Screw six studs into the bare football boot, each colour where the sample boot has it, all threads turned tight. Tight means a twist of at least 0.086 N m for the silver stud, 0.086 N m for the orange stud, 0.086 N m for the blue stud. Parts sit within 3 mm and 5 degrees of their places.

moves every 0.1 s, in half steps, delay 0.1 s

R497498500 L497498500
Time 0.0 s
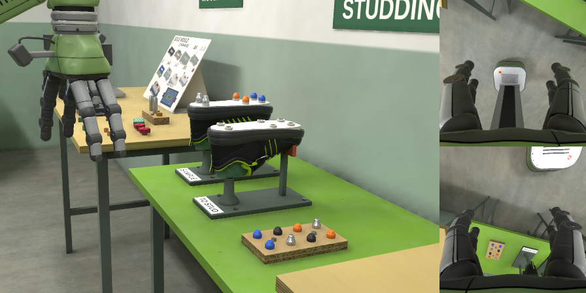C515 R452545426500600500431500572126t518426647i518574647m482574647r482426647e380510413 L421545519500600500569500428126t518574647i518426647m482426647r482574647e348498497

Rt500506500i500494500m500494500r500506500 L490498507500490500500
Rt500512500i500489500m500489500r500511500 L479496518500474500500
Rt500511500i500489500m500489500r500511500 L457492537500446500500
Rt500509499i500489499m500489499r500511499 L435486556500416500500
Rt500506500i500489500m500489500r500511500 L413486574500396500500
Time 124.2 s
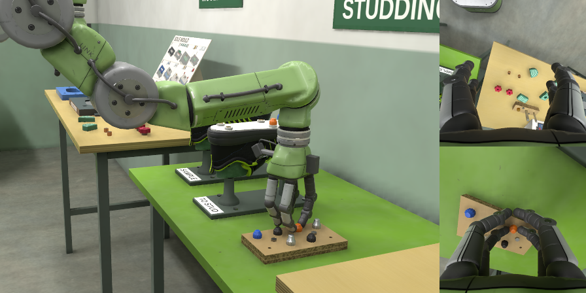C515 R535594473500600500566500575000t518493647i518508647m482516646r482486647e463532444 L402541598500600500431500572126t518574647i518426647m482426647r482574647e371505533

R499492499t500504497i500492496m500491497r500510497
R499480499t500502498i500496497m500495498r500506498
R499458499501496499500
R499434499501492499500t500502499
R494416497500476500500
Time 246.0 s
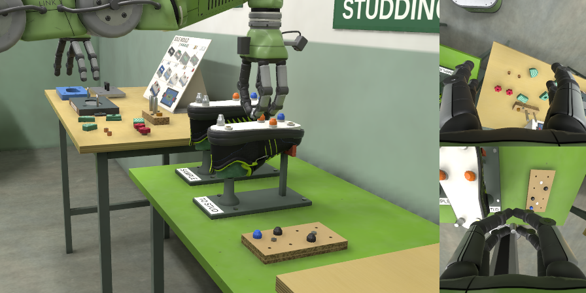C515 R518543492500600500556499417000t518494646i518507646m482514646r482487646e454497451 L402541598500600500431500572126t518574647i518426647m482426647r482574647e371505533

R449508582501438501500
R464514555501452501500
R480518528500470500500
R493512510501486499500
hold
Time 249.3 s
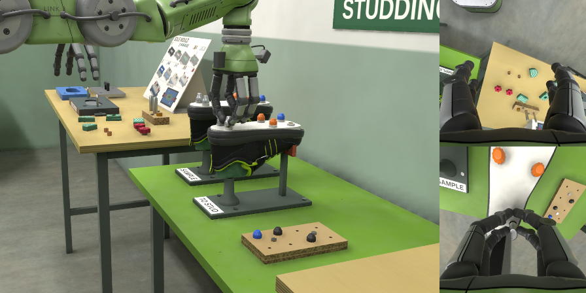C515 R509551505500600500548500412000t518494646i518507646m482514646r482487646e452503455 L402541598500600500431500572126t518574647i518426647m482426647r482574647e371505533

R507502484500620500500
R502500482500622500500
R499500482499622499500
R496502482499622499500
R492502480500622500500
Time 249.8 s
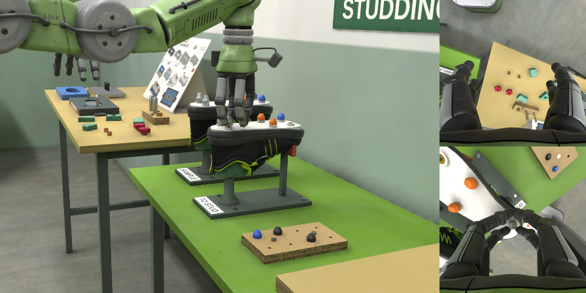C515 R509551501500600500447500415000t518494646i518507646m482514646r482487646e452509453 L402541598500600500431500572126t518574647i518426647m482426647r482574647e371505533

R486502483500620500500e490514490
R485502487500620500500e487502490
R483502489499622501500e489500494
R480502491499622501500e490502496
R480502497499622501500e490502499
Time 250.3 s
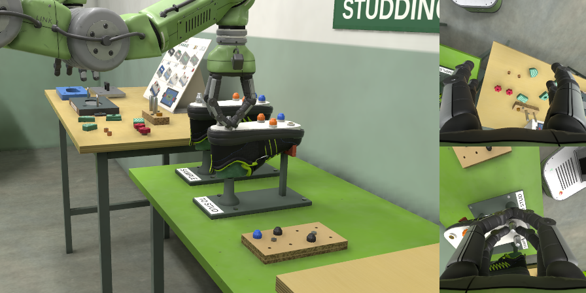C515 R506551499500600500400500505000t518494646i518507646m482513646r482486646e449511451 L402541598500600500431500572126t518574647i518426647m482426647r482574647e371505533

R480502500499622501500e492500500
R482502504499620501500e494500503
R482502507499620501500e496500504
R486502511500622500500e499500507
R489502514500618500500e501498507
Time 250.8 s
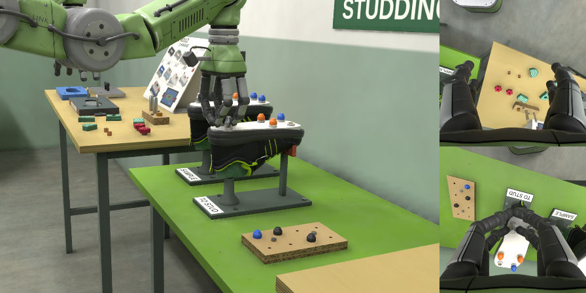C515 R502551501501600500456501590000t518494646i518507646m482514646r482486646e447511451 L402541598500600500431500572126t518574647i518426647m482426647r482574647e371505533

R491502511501598501500e504500510
R494502508501572501500e506500509
R496502504501540501500
hold
hold
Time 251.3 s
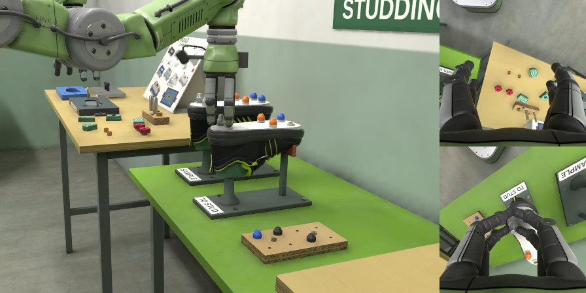C515 R502552503500600500508500600000t518494646i518507646m482514646r482486646e448511452 L402541598500600500431500572126t518574647i518426647m482426647r482574647e371505533

R494502500499500501500
hold
hold
Rt500489501i500509500m500506500r500494500
Rt500486501i500508500m500508500r500492500
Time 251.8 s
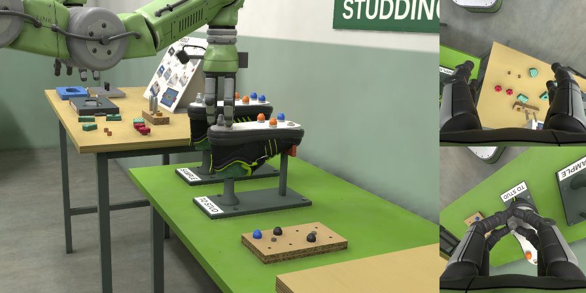C515 R502552504500600499508501600000t518492646i518508646m482514646r482485646e448511453 L402541598500600500431500572126t518574647i518426647m482426647r482574647e371505533

Rt500478504i500516504m500508499r500492499
R499498499t500475504i500516504m500505500r500495500
Rt500475502i500516503m500500501r500499500
Rt500474500i500516502r500502501
Rt500474497i500516501
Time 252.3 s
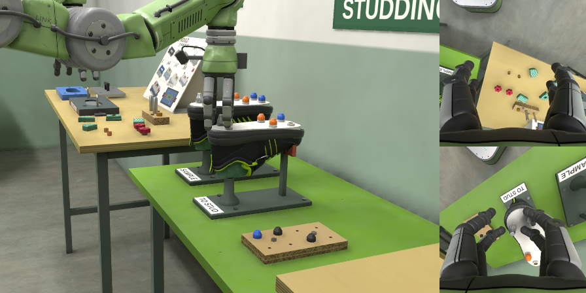C515 R501552504500600499508501600058t518456650i518530650m482521647r482479646e448511453 L402541598500600500431500572126t518574647i518426647m482426647r482574647e371505533

Rt500474495i500516500m500498500
Rt500475493i500517500m500499500
Rt500479492i500517499
Rt500484494i500517498
Rt500489496i500517497
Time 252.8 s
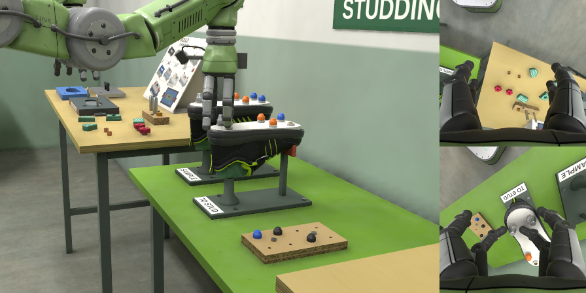C515 R501552504500600499508501600119t518419641i518555650m482520647r482480647e448511453 L402541598500600500431500572126t518574647i518426647m482426647r482574647e371505533

R500498497500496500500t500491496i500521494
R500492494500478500500t500491496i500520493
R499488490500454500500t500491495i500520492
R500486486500424500500t500492495i500519490
R503486483500400500500t500492495i500516492
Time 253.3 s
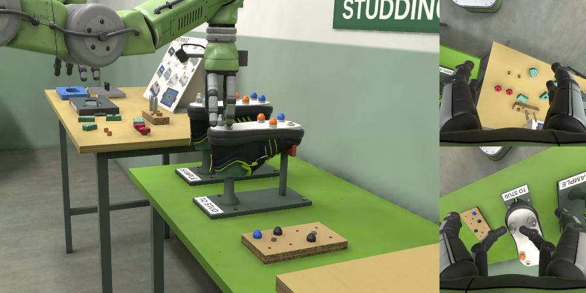C515 R501550502500600499477501597126t518405634i518584641m482520647r482480647e447508452 L402541598500600500431500572126t518574647i518426647m482426647r482574647e371505533

R506488483501388501500t500493495i500512493
R510492484500386500500t500494495i500508495e501484493
R513496487500386500500t500498498i500507495e506494497
R514498489500386500500i500506496e508500500
R516500493500388500500i500505497e510498501
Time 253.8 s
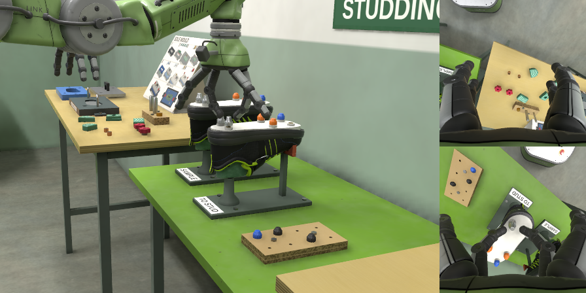C515 R504548499500600500406500533126t518397629i518599632m482520647r482480647e448505450 L402541598500600500431500572126t518574647i518426647m482426647r482574647e371505533

R516500496500386500500i500504497e510496504
R516498501501386499500t500501500i500503498e511492506
R516498504501386499500e513494507
R514498506500386500500t500501501e513490510
R511498509500386500500t500503502e513490510 Le501502501
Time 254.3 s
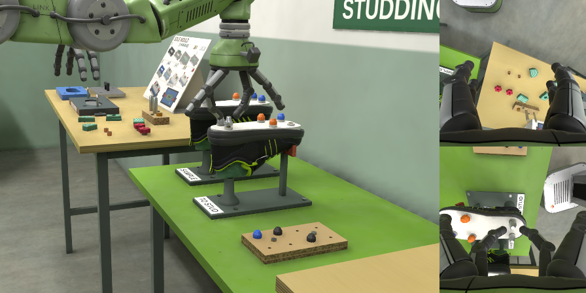C515 R509549500500600500422500438126t518398629i518604628m482520647r482480647e451503452 L402541598500600500431500572126t518574647i518426647m482426647r482574647e371505533

R508498511501386499500e510490510 Le501504501
R507500513501386499500t500501500
R503498514501388499500e508494511
R500498514500388500500
R494502514500386500500t500501501e504496510
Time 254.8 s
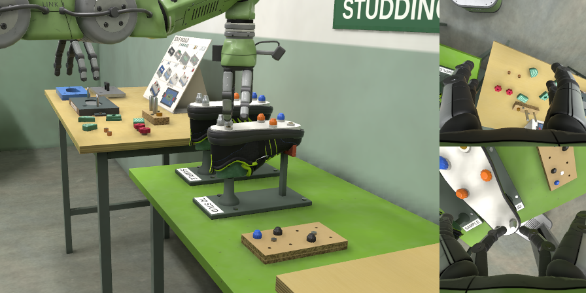C515 R510549504500600500511500401126t518400630i518604628m482520647r482480647e453500454 L402541598500600500431500572126t518574647i518426647m482426647r482574647e371506533

R493502516501386499500t500501501e503496509
R490506513501386499500e497498506
R487508510500390500500t500499499e497502506
R489510506500408500500
R489510503501434501500
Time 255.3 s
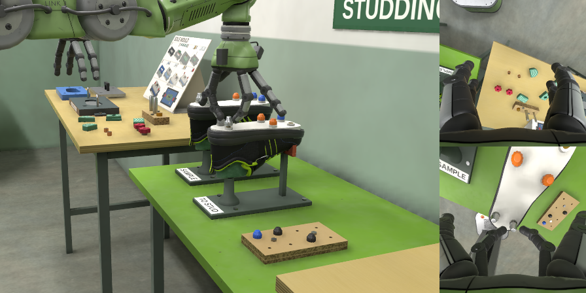C515 R508551507500600500588500452126t518400630i518604628m482520647r482480647e452500455 L402541598500600500431500572126t518574647i518426647m482426647r482574647e371506533

R494504500501464501500t500501501
hold
hold
R499498499t500499499
Rt500498499m500492500r500509500
Rm500490500r500510500
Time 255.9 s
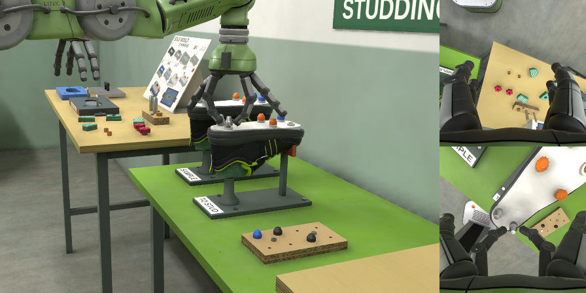C515 R507551507499600500594501466126t518401631i518604628m482520647r482481647e451500455 L402541598500600500431500572126t518574647i518426647m482426647r482574647e371506533

Rt500501500m500489500r500510500
Rt500500499m500489499r500507500
Rt500501500m500487498r500511498
Rt500501501m500486497r500514497
Rr500514496
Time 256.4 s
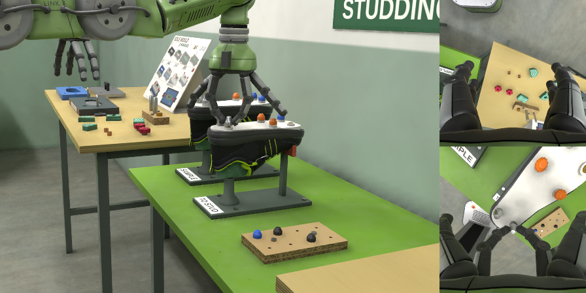C515 R507551507500600500594501466126t518400630i518604628m482514649r482487649e452499455 L402541598500600500431500572126t518574647i518426647m482426647r482574647e371506533

hold
Rt500498499m500486495
hold
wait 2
R501504496500522500500
R506504494500550500500
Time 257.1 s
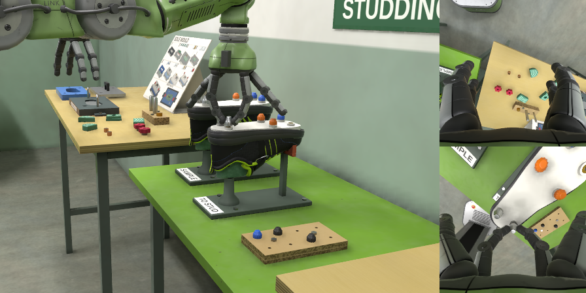C515 R508551507500600500592500462126t518399630i518604628m482514650r482488649e452500455 L402541598500600500431500572126t518574647i518426647m482426647r482574647e371506533

R509504492500582500500
R510504487500606500500
R509504483500618500500
R506504480500620500500
R502504479500622500500
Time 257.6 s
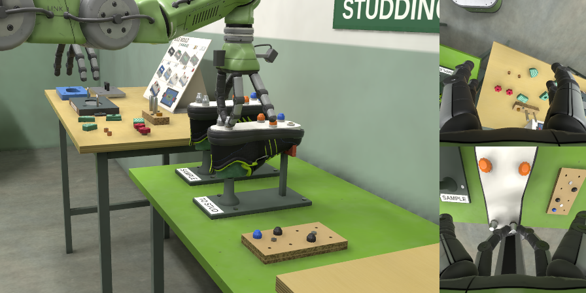C515 R510551505500600500529500404126t518399630i518604628m482514650r482488649e453504455 L402541598500600500431500572126t518574647i518426647m482426647r482574647e371506533

R499504479500622500500
R494504480500620500500
R490504482500620500500
R486504483499620501500
R483504486499620501500e490510493 Le501502501
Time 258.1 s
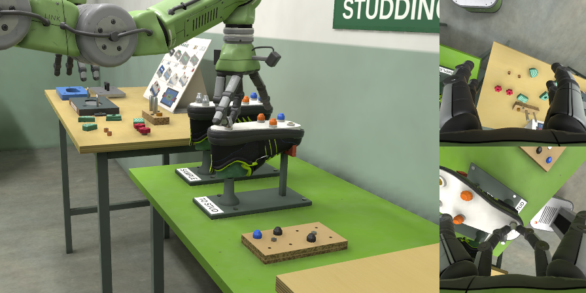C515 R509551500500600501431501428126t518399630i518604628m482514650r482488649e452511453 L402541598500600500431500572126t518574647i518426647m482426647r482574647e371506533

R480504489499620501500e486502491 Le501504501
R480502491500622500500
R479504496499620501500
R479504498499620501500
R480504503499620501500
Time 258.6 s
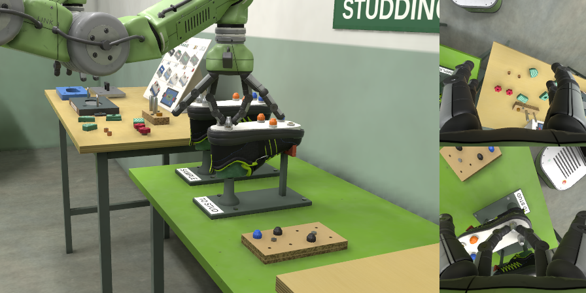C515 R505551499501600500403500525126t518399630i518604628m482513650r482487649e449514451 L402541598500600500431500572126t518574647i518426647m482426647r482574647e371506533

R482504507499620501500
R483502511499620501500
R487502513500620500500
R489504514500620500500
R493502516501620501500
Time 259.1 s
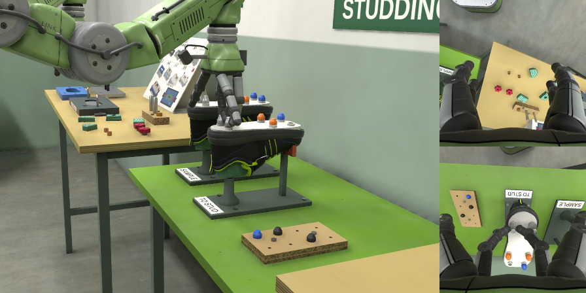C515 R502551502501600500474501597126t518399630i518604628m482514650r482487649e449516453 L402541598500600500431500572126t518574647i518426647m482426647r482574647e371506533

R497502517501620501500
R501502516501620501500
R506502514501620501500
R507502513501620501500
R510502510500620500500
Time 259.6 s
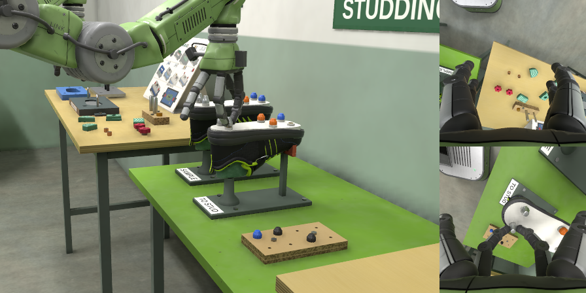C515 R503551506500600500571500570126t518399630i518604628m482514650r482488649e451516456 L402541598500600500431500572126t518574647i518426647m482426647r482574647e371506533

R513502507500618500500
R511502503501598501500
R508502500501572501500
R503502500501540501500
hold
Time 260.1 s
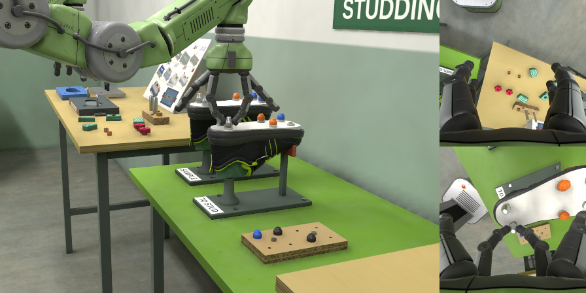C515 R506551508500600500600500504126t518399630i518604628m482514650r482488649e454516458 L402541598500600500431500572126t518574647i518426647m482426647r482574647e371506533

hold
R497502497500500500500
hold
Rt500499499m500505500r500494500
Rm500508500r500489500
Rm500510500
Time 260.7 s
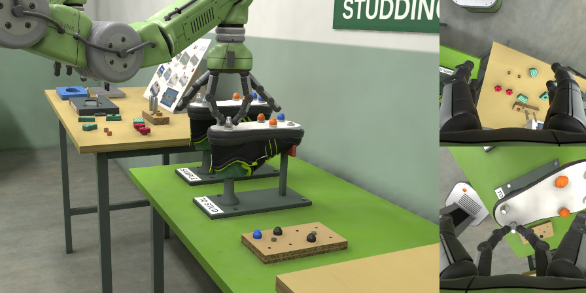C515 R506551508500600500600500503126t518398629i518604628m482517650r482484649e454516458 L402541598500600500431500572126t518574647i518426647m482426647r482574647e371506533

hold
R499500499m500501499r500500499
Rm500497498r500502498
Rm500496498r500503498
Rt500501501m500498498
hold
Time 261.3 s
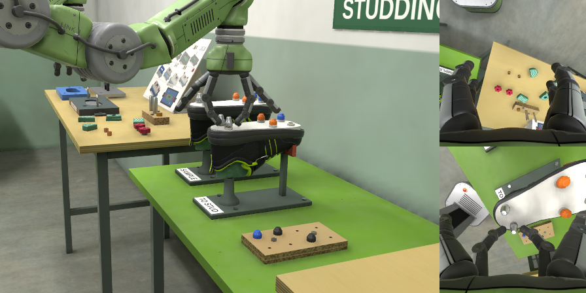C515 R505551508500600500600500503126t518399630i518604628m482519647r482481647e454516458 L402541598500600500431500572126t518574647i518426647m482426647r482574647e371506533

Rr500500499
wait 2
R494498497500476500500
R490498496500450500500
R487498493500418500500
R484496493500396500500
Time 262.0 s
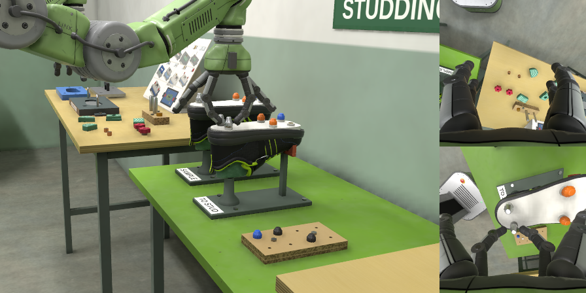C515 R504551507500600500594500534126t518399630i518604628m482520647r482481646e452515457 L402541598500600500431500572126t518574647i518426647m482426647r482574647e371506533

R485498487500382500500
R486500486500380500500
R490500482500380500500
R493498482500382500500
R497498480500382500500
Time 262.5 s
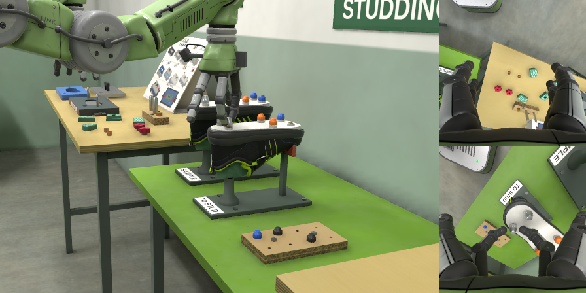C515 R501551504500600500516500599126t518399630i518604628m482520647r482481646e448511453 L402541598500600500431500572126t518574647i518426647m482426647r482574647e371506533

R500500480500380500500
R506500480500380500500
R509498483500380500500
R513498485500380500500
R513500487500382500500
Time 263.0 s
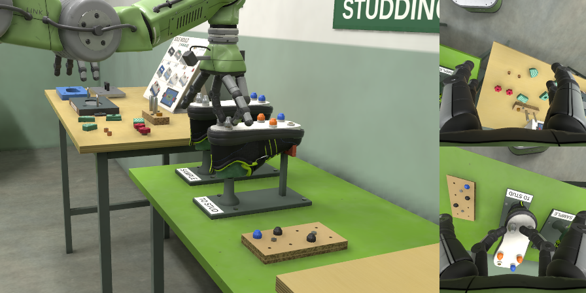C515 R503551500500600500422500562126t518399630i518604628m482520647r482481646e447506450 L402541598500600500431500572126t518574647i518426647m482426647r482574647e371506533

R516500490499382499500e507490501
R517498494499380499500e510494504
R517498500500380500500e513494507
R516498501500380500500e513494507
R516500504500380500500
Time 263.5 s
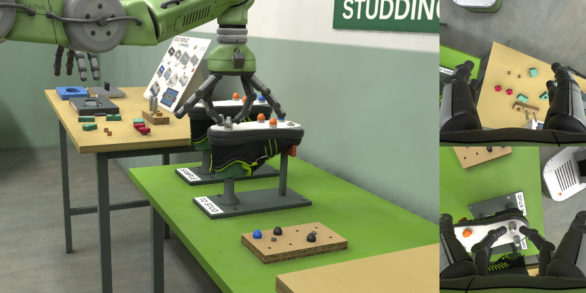C515 R507551499500600500408500462126t518399630i518604628m482520647r482481646e449504451 L402541598500600500431500572126t518574647i518426647m482426647r482574647e371506533

R514498509501380499500e513492510
R510498513501382499500
R506500514501380499500e511492511
R504498516500380500500e510490513
R500498514500380500500e508494511
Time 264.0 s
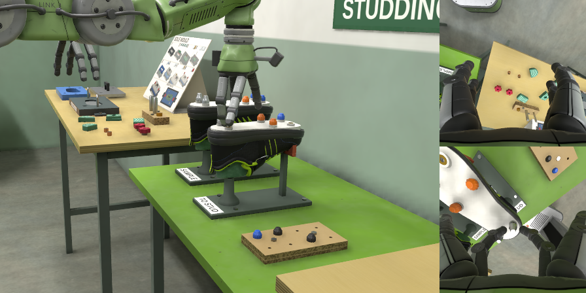C515 R510551503500600500489500401126t518399630i518604628m482520647r482481646e452501453 L402541598500600500431500572126t518574647i518426647m482426647r482574647e371506533

R496498516501382499500e504496510
R491498514501382499500e501496507
R490498513500380500500e500496508
R489498511500384500500
R487500507500404500500
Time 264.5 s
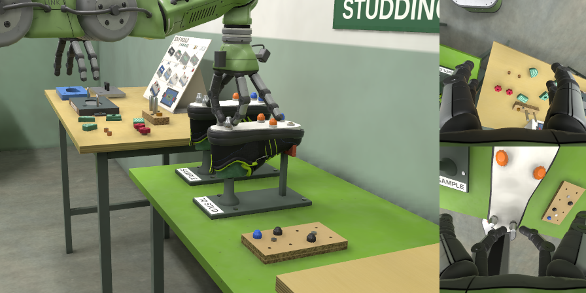C515 R508551507500600500581500441126t518399630i518604628m482520647r482481646e452499455 L402541598500600500431500572126t518574647i518426647m482426647r482574647e371506533

R489498503501430501500
R494498500501460501500
R499498499
hold
hold
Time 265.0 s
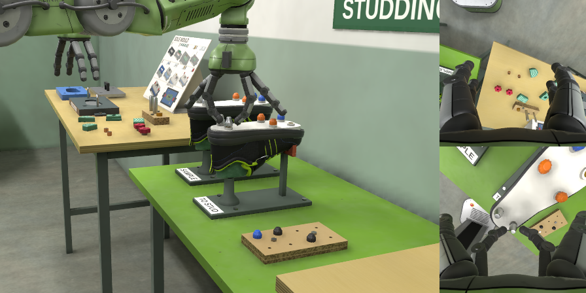C515 R507551507499600500596501471126t518399630i518604628m482520647r482481646e451498455 L402541598500600500431500572126t518574647i518426647m482426647r482574647e371506533

Rm500489500r500510501
hold
Rm500490500r500510500
Rm500490499r500508499
Rm500486496r500511497
hold
Rt500499499m500486495r500511496
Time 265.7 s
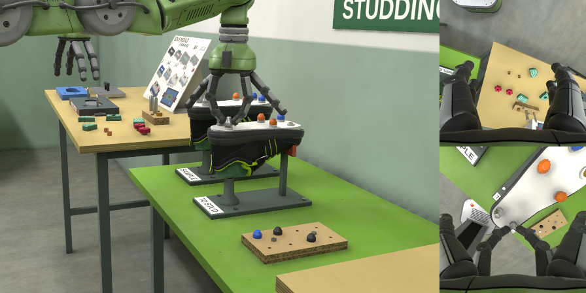C515 R507551507500600500596500470126t518398629i518604628m482513649r482487649e451498455 L402541598500600500431500572126t518574647i518426647m482426647r482574647e371506533

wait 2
R500502497500524500500
R504502496500550500500
R509502492500582500500
R510502487500606500500
R509502483500618500500
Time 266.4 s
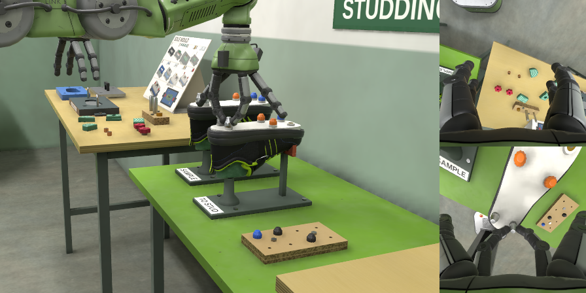C515 R509551506500600500568500427126t518398629i518604628m482513649r482487649e452500455 L402541598500600500431500572126t518574647i518426647m482426647r482574647e371506533

R506502480500620500500
R502502479500620500500
R497502480500622500500
R494502480500622500500
R490502482500620500500
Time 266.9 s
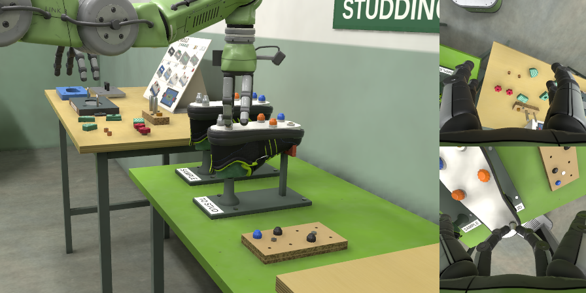C515 R510551502500600501470501405126t518398629i518604628m482513649r482487649e452506453 L402541598500600500431500572126t518574647i518426647m482426647r482574647e371506533

R486502483500620500500
R483502486499620501500
R482500490499620501500e493514496
R482500493499620501500e489502494 Le501502501
R480500497500620500500
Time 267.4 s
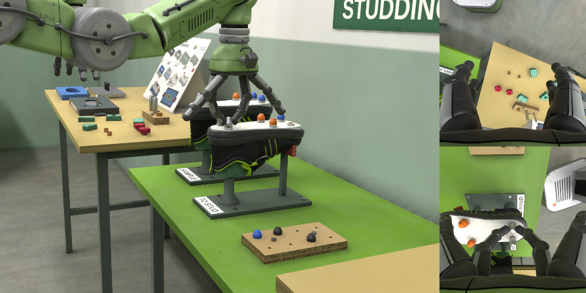C515 R507551499500600500402500480126t518398629i518604628m482512649r482486649e450511451 L402541598500600500431500572126t518574647i518426647m482426647r482574647e371506533

R480500500500620500500
R482502504500620500500
R483500508499620501500
R484500510499618501500
R487500513500618500500
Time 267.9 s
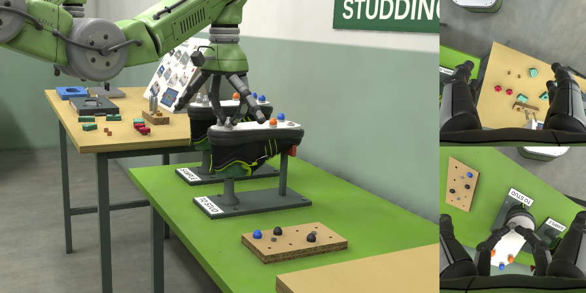C515 R502551500500600499435501576126t518398629i518604628m482512649r482486649e449516452 L402541598500600500431500572126t518574647i518426647m482426647r482574647e371506533

R491500514501618501500
R494500514501618501500
R499500516500618500500
R501500516500620500500
R506500514501620501500
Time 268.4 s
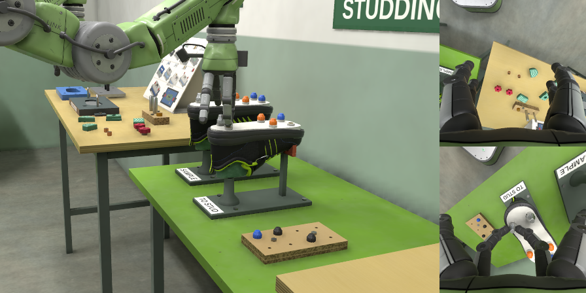C515 R502551505500600499534501594126t518398629i518604628m482512649r482486649e450516455 L402541598500600500431500572126t518574647i518426647m482426647r482574647e371506533

R508500511501618501500
R511500509500618500500
R513500507500620500500
R514500503501620499500
R516500499501616499500
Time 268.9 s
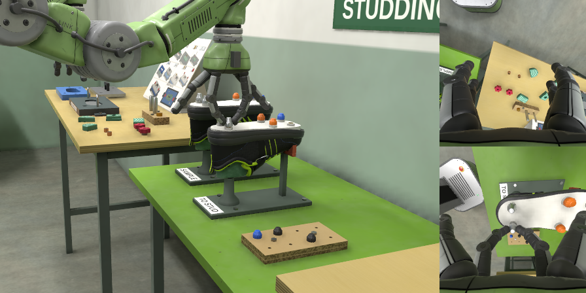C515 R505551508500600499599500517126t518398629i518604628m482513649r482487649e453516458 L402541598500600500431500572126t518574647i518426647m482426647r482574647e371506533

R511500497501596501500
R507500496501570501500
R503500497501538499500
R500500497501514499500
hold
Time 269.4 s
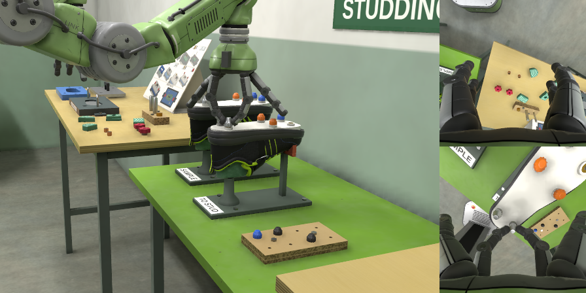C515 R508551507500600500593500464126t518398629i518604628m482513649r482487649e455516458 L402541598500600500431500572126t518574647i518426647m482426647r482574647e371506533

hold
Rm500506500r500494500
Rm500511500r500489500
hold
R499498499500500500500m500509500r500493500
Rm500501499r500500499
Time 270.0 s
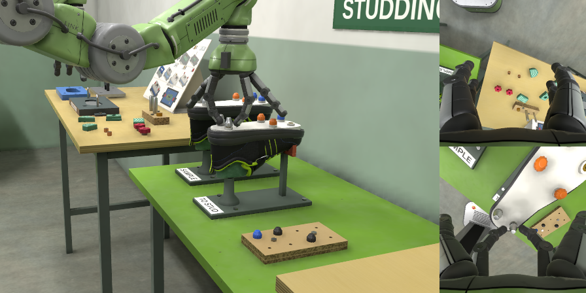C515 R507551507500600500594500465126t518398629i518604628m482522649r482478649e455517458 L402541598500600500431500572126t518574647i518426647m482426647r482574647e371506533

Rm500497498r500503498
hold
Rt500501501m500497499
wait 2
R496498499500476500500
R490498499500448500500
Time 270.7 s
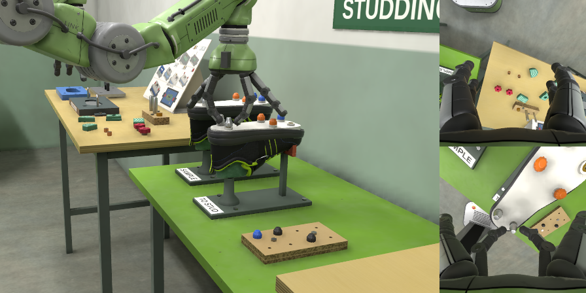C515 R507551508500600500595500470126t518399630i518604628m482520647r482480647e455516458 L402541598500600500431500572126t518574647i518426647m482426647r482574647e371506533

R486500497500418500500
R483500497500396500500
R482498496500384500500
R482498493500380500500
R485498487500380500500
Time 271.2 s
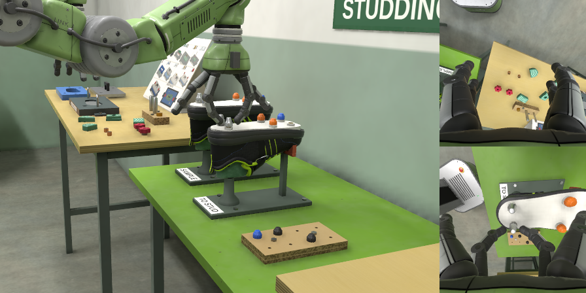C515 R503551507500600500583500556126t518399630i518604628m482520647r482480647e451513456 L402541598500600500431500572126t518574647i518426647m482426647r482574647e371506533

R487498484500380500500
R490498482500382500500
R494500480500382500500
R499500479500382500500
R500500480500380500500
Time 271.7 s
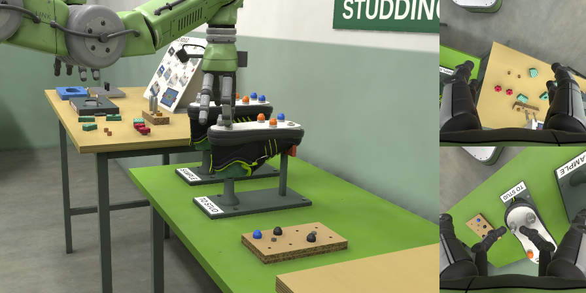C515 R502551503500600500492500600126t518399630i518604628m482520647r482480647e447509452 L402541598500600500431500572126t518574647i518426647m482426647r482574647e371506533

R504498482499380501500
R509498483499380501500
R513498485500382500500
R513500487501382499500e506498497
R514498492501380499500e508500503
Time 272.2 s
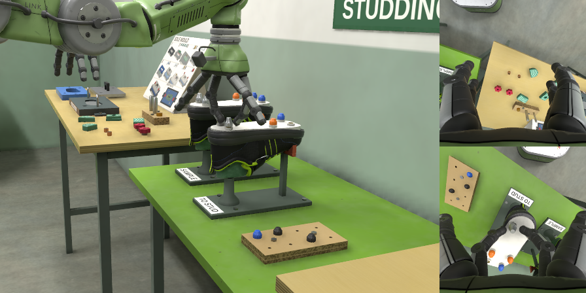C515 R504551499500600500409500542126t518399630i518604628m482520647r482480647e447505449 L402541598500600500431500572126t518574647i518426647m482426647r482574647e371506533

R517500494500380500500e511500506
R518496499500380500500e514488509 Le501502501
R516500501500382500500e514496509
R516498507501380499500
R513500510501380499500
